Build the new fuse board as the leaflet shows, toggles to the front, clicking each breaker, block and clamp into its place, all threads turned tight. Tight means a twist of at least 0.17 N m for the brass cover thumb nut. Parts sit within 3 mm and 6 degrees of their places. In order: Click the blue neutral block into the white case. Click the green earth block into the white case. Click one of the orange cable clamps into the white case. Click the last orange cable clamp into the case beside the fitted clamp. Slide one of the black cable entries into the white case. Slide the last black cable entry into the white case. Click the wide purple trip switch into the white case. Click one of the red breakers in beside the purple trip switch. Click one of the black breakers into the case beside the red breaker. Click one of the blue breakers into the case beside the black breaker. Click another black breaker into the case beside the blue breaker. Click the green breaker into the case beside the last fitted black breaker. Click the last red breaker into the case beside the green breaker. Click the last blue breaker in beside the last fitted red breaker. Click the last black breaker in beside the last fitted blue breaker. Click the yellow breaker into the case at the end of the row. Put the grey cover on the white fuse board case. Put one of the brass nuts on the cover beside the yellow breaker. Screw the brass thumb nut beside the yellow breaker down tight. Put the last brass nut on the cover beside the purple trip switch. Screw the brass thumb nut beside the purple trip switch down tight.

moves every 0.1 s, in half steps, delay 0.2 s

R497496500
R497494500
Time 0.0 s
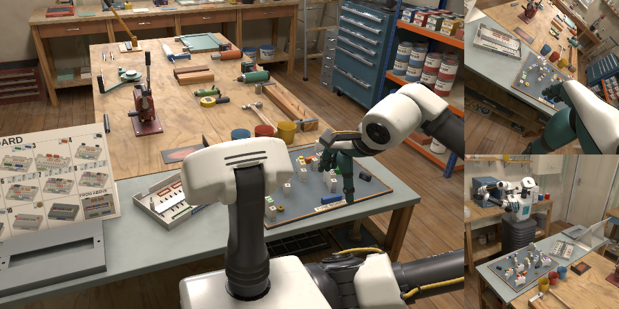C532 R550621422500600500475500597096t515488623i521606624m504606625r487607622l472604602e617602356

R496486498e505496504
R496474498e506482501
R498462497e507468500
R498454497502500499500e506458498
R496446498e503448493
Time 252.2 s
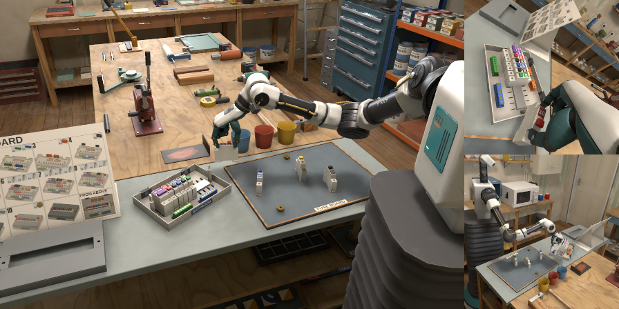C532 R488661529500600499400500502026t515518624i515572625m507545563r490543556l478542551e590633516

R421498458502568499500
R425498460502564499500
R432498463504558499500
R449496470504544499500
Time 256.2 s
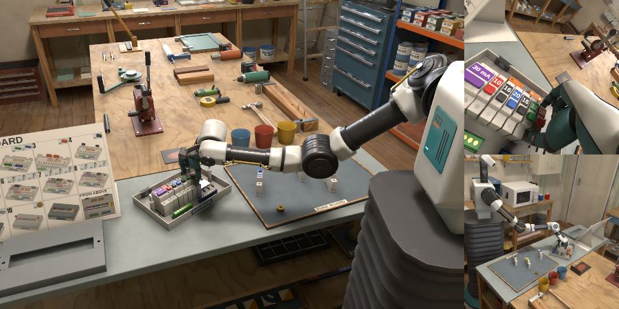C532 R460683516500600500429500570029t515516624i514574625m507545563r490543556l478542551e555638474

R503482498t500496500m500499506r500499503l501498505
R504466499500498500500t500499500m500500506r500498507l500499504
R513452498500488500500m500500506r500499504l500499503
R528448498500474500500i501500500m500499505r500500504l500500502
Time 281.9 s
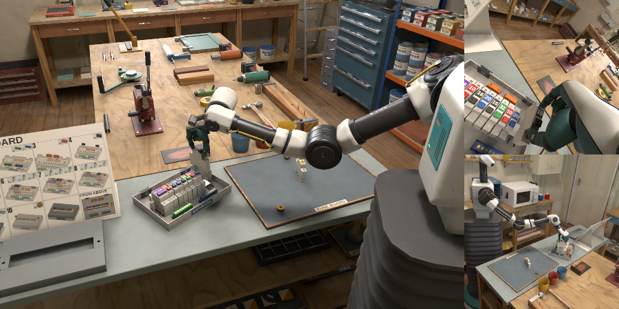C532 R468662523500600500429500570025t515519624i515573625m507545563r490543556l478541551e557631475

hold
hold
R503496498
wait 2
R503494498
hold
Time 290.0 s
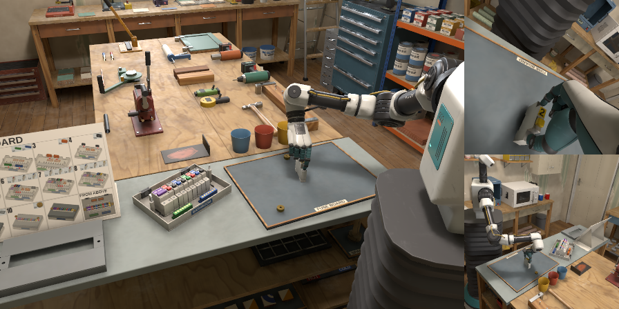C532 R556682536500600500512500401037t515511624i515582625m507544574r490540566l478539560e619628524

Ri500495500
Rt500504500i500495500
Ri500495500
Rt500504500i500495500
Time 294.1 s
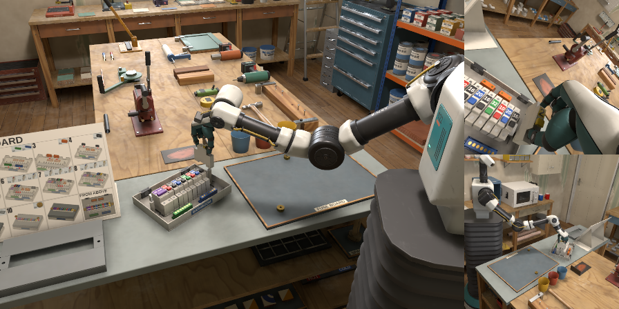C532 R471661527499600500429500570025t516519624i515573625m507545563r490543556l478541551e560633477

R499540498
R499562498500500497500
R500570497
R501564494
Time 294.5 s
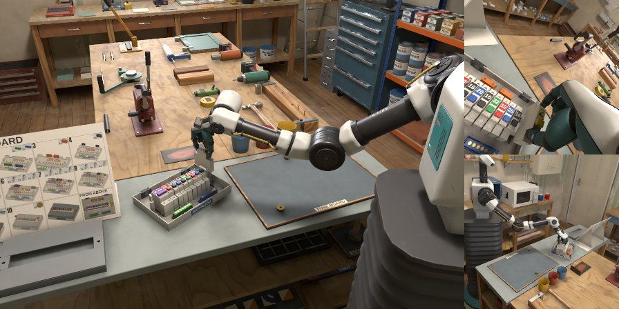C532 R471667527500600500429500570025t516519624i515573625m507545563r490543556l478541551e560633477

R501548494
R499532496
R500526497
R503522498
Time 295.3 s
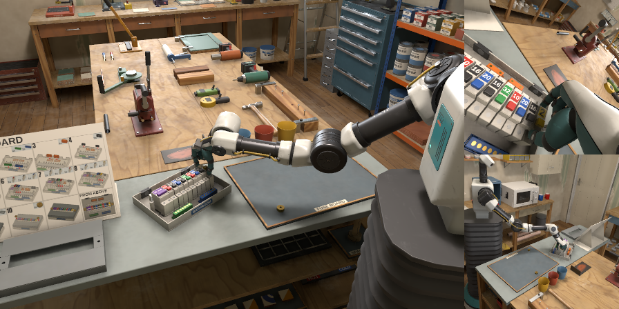C532 R470682527500600501429499570026t516518624i515572625m507545563r490543556l478541551e561635476

R506526498
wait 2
R505512497
R505504497
R503496498
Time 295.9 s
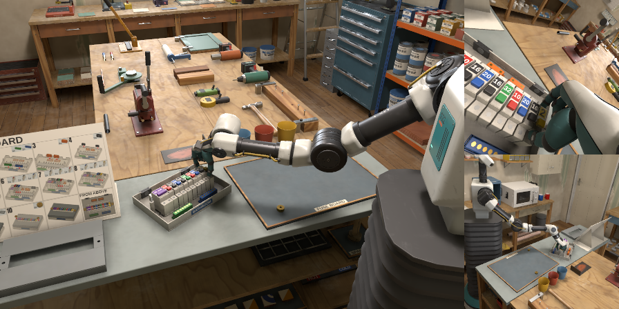C532 R470684527499600501429499570026t515518624i515572625m507545563r490543556l478541551e561634476

R503490498
hold
hold
hold
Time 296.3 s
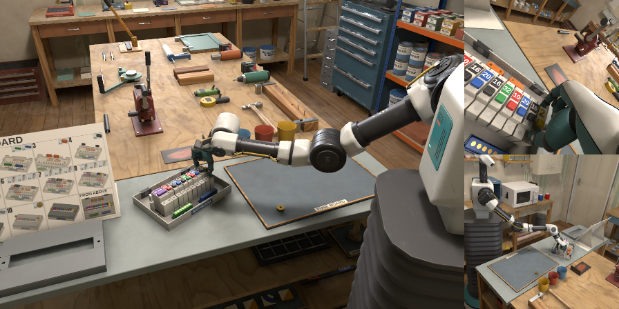C532 R470683527501600500429500570026t516518624i515572625m507545563r490543556l478541551e561634476

hold
Rt500515497i501486497
R502494496t500505499i500495499
R502496496t500499500i500501500
Rt500497500i500503500
Rt500495500i500504500
R502496499t500495500i500506500m500499505r500498504l500500503
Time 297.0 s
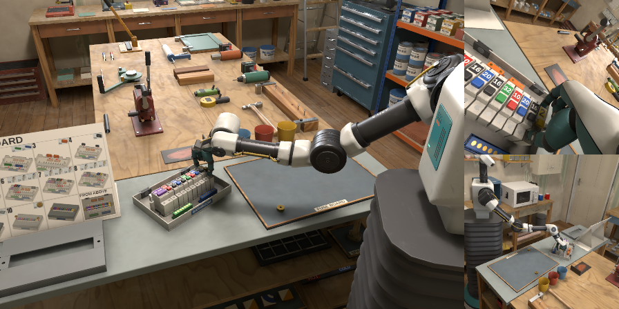C532 R470683527500600501429500570028t515517624i515574625m507545563r490543556l478541551e561635476

R502486499t500497500m500500506r500499503l500499503
R502470499m500500506r500498506l501498506
R506452498500508500500t500501500m500500506r500499504
R512442499497518500500m500499505r500500504l500500503
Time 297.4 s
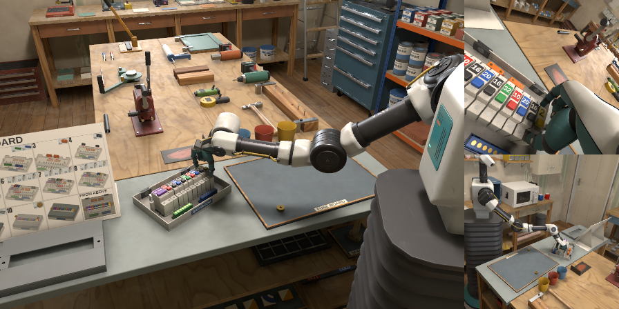C532 R470683527501600500429500570035t515512624i515580625m507544567r490542559l478541553e561635476

R523448501496534498500r500500502l500500502
R531462502495548496500r500500502l500500502
R534476503495552496500r500500502
R530478504495548496500r500500502
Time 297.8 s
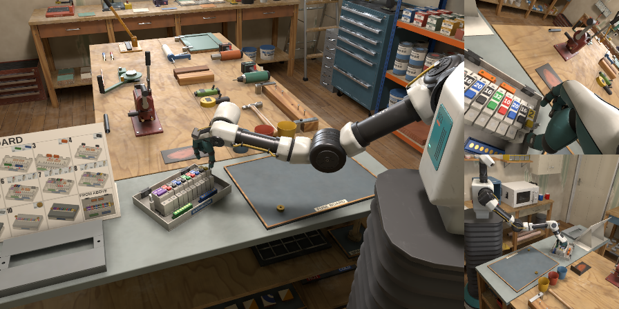C532 R472673527501600499438501578035t515513624i515581625m507544573r490541564l478540558e560634476

R523484501496536498500r500499501
R517488500497524500500
R510492497499512498500
hold
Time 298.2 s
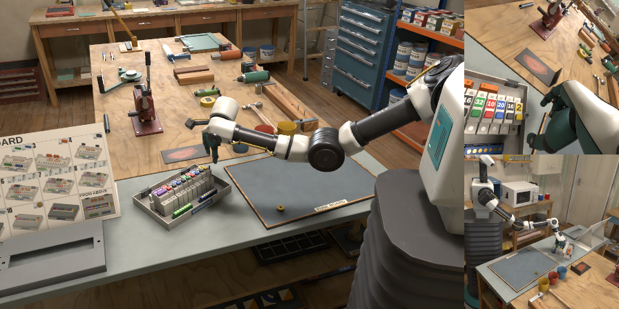C532 R478670528502600495465505594035t515513624i515581625m507544574r490541566l479539559e559633475

hold
R500496497500500500500
hold
B502501501
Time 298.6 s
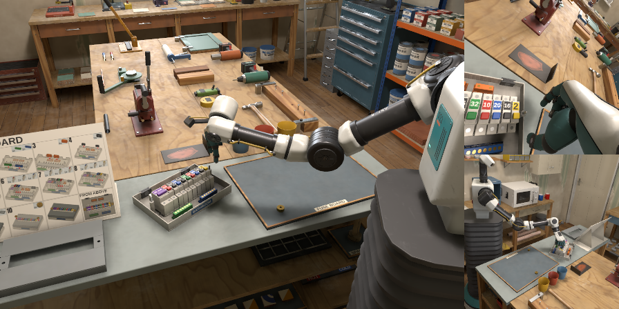C532 R479669528502600494471506595035t515513624i515581625m507544574r490540566l479539559e559632475

B508504505
B517508511
B525512516
B532516520
R493502497 B538519523
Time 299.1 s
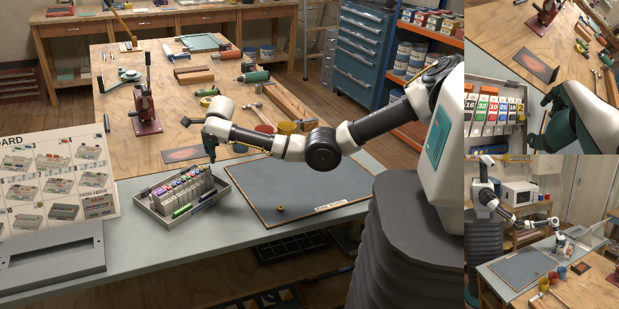C532 R475669525502600494469506595035t515513624i515581625m507544574r490540566l479539559e553632473

B540520525
B541521526
B540520526
B536518523
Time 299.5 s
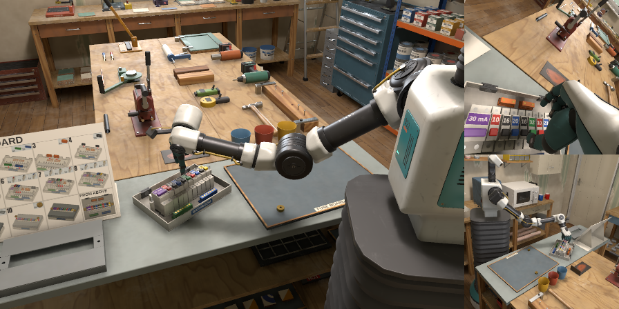C532 R449669510503600494463506593035t515513624i515581625m507544574r490540566l479539559e533632464

B532516520
B526513516
B517508511
B508504506
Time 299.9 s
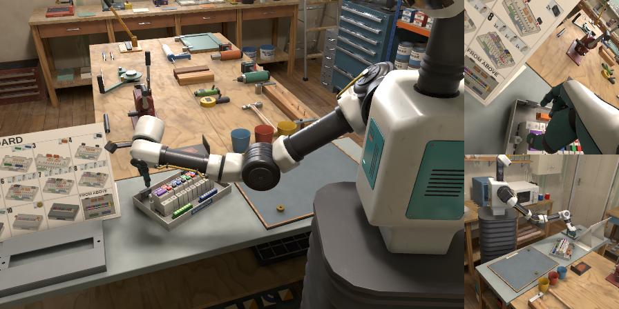C532 R425669494503600494456506590035t515513624i515581625m507544574r490540566l479539559e512633454

B505502503
B509502505
B517504510
B525507515
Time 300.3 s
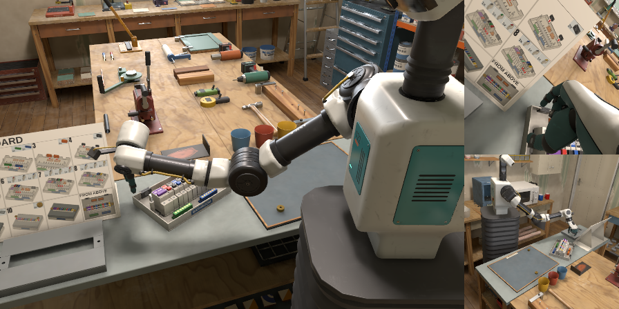C532 R418669488503600494454506589035t515513624i515581625m507544574r490540566l479539559e506633450

B533510519
B537511521
B541512524
B541512524
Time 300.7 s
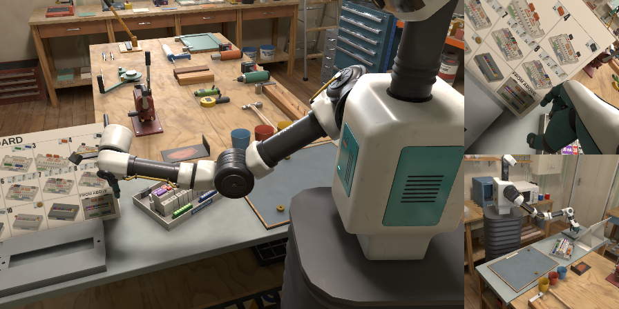C532 R404669480503600494451506587035t515513624i515581625m507544574r490540566l479539559e493632445

B540511524
B539511523
B534510520
B528508517
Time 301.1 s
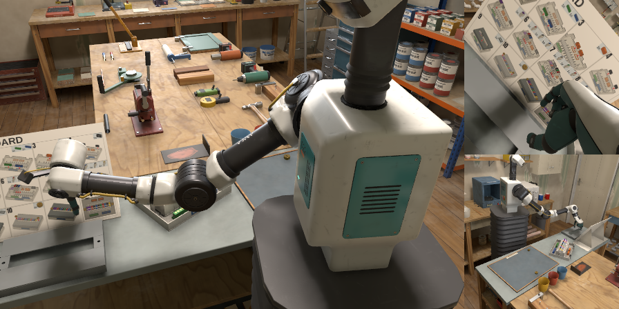C532 R380669462504600495444506583035t515513624i515581625m507544574r490540566l479539559e472632434

B521506513
B513504508
hold
hold
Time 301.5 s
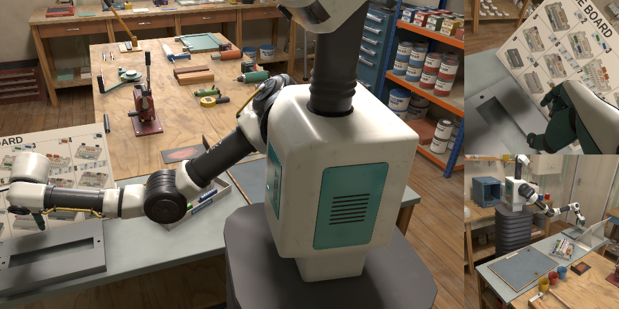C532 R364670448504600495440506580035t515513624i515581625m507544574r490540566l479539559e458633426

hold
hold
hold
hold
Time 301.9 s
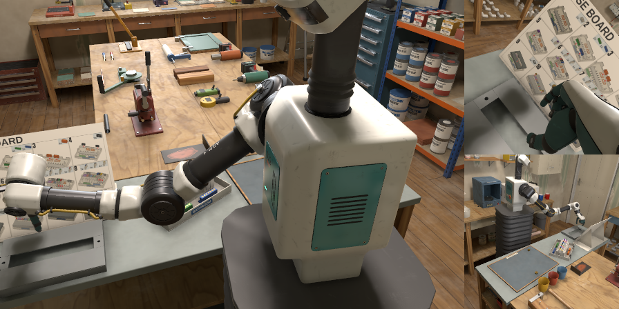C532 R364669448504600495440506580035t515513624i515581625m507544574r490540566l479539559e456633425

hold
hold
hold
hold
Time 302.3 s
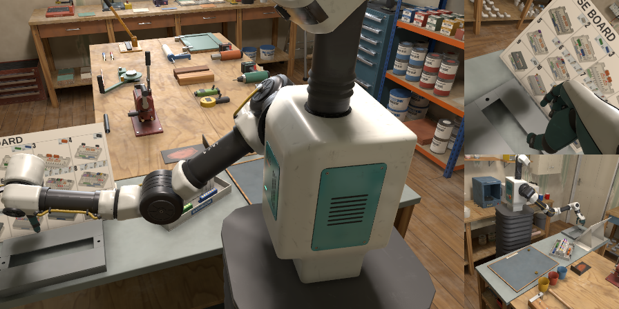C532 R363669447504600495440506580035t515513624i515581625m507544574r490540566l479539559e456632425

hold
hold
Rt500497500i501505501m499500506
Rt500489501i503513502m499502524
Rt500481500i505517500m498525543
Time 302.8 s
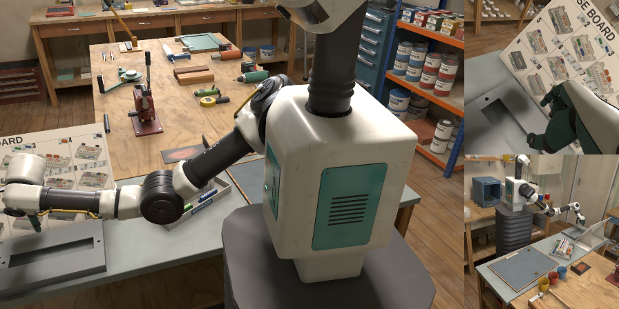C532 R363669448504600495440506580035t515513624i515581625m507544574r490540566l479539559e456632425

Rt500480498i506515499m500557542
Rt500486497i506512497m500558524
Rt500493498m502533505
Rm501513499
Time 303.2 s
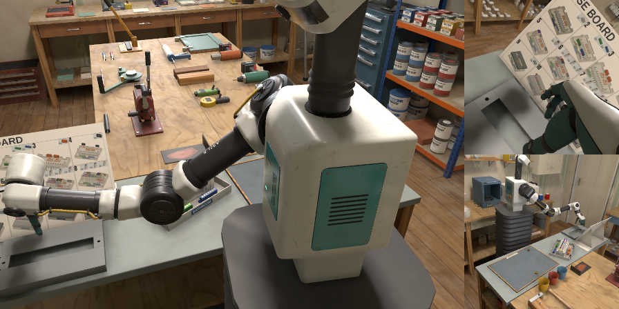C532 R363669447504600495440506580074t515495625i520599626m504569619r490540566l479539559e456632425

Rt500499500
hold
hold
hold
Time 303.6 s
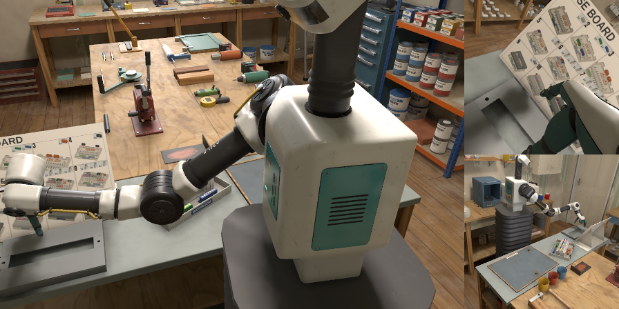C532 R363669447504600495440506580096t515488623i524601626m506606625r490540566l479539559e456632425

hold
R508496501500510500500t500510502i500498500m500494501
R513496505497522500500i500498500
R520496508496534498500t500508501i500499499m500495500
R524496510496540498500m500496500
R521496509496536498500i500504498m500496500
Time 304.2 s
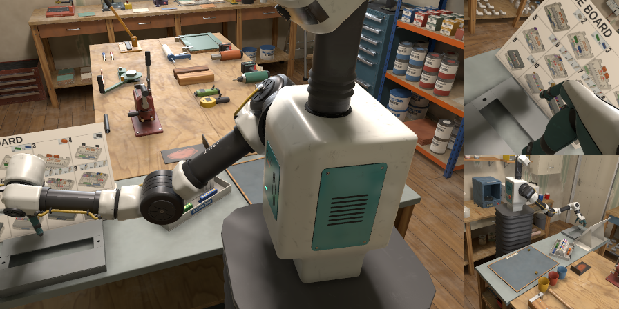C532 R364669448504600494445507583089t515495624i523597627m506601626r490540566l479539559e456632425

R516496506497528500500i501506498m501500500
Rt500510501i500503499m500496500r500500499l500500499
Rt499500500i501505498m500499500r500500501l501500500
Rt500498500i500504498
